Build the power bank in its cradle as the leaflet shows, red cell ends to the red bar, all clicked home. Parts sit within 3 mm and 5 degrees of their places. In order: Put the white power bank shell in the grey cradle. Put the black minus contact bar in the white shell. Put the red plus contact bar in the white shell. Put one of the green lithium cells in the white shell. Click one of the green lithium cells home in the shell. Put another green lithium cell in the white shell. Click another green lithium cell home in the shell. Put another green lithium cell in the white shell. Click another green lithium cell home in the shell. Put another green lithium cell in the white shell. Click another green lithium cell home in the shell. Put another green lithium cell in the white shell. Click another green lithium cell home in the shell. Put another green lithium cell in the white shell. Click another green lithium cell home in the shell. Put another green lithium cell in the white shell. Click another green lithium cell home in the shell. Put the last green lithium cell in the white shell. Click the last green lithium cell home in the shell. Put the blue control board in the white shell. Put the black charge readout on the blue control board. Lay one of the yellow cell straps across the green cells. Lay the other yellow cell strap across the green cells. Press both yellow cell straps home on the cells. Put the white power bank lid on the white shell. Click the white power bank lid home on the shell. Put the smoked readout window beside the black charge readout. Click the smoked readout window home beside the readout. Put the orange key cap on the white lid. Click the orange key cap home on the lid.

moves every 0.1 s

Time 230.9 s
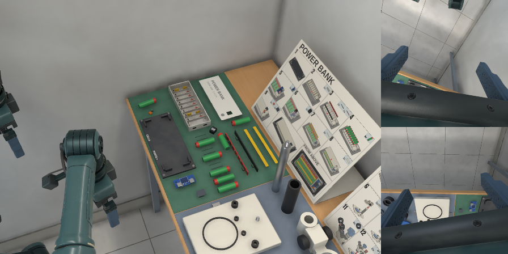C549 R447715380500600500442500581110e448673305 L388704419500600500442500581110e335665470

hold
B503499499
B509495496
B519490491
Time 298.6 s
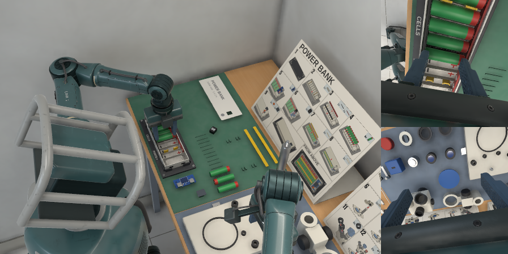C549 R538715355500600500464500593110e521674283 L477771477500600500593500537049e405720496

L500508500
L500509500
L500509500
L500507500
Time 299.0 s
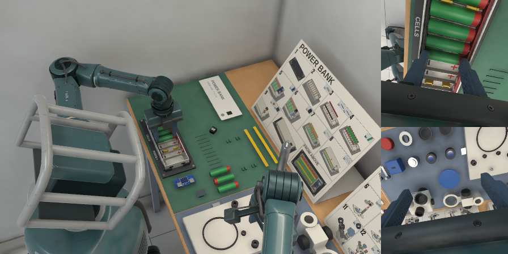C549 R538715355500600500464500593110e521674283 L477773477500600500593500537049e405720496

L499508500
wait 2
L500500500
L501493499
L510489493
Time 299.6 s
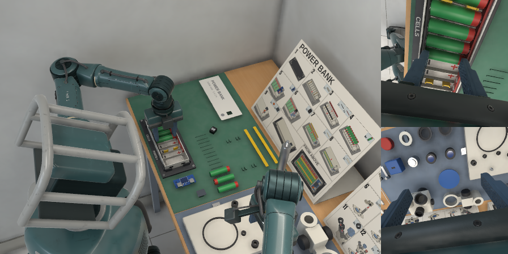C549 R538715355500600500464500593110e521674283 L477772477500600500593500537049e405720496

L520490486500500500527
L531494478
L539497473
L543499469e557504503
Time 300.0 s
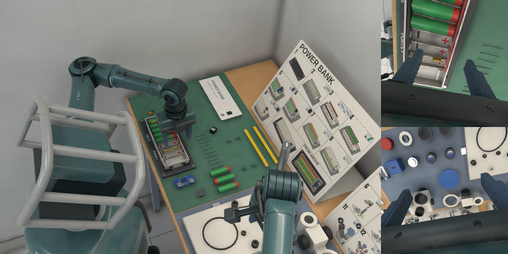C549 R538715355500600500464500593110e521674283 L489769469499600500593501537071e421722499

L544500468e559500498
L545500468500500499500
L544500469
L540500471
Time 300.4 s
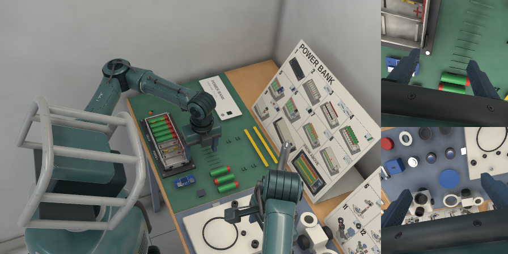C549 R538715355500600500464500593110e521674283 L508769455499600500593501537076e446723496

L535500475
L526500482
L518500488
L509500494
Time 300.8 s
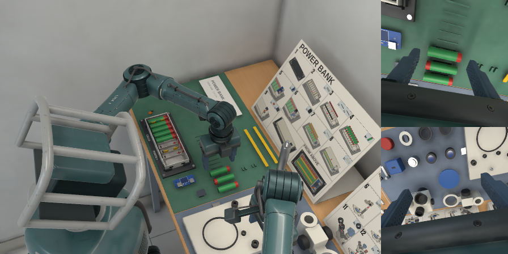C549 R538715355500600500464500593110e521674283 L520769447499600500593501537076e460724491

hold
hold
hold
L499509499
L499517498
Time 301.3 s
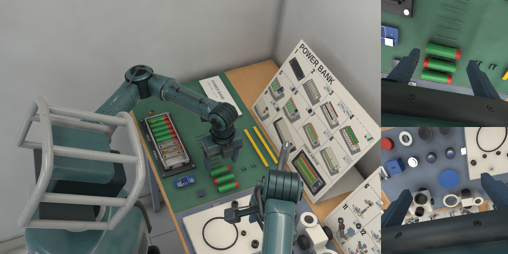C549 R538715355500600500464500593110e521674283 L521770446500600500593500537076e461724490

L499518499
L499514500
L500509500
hold
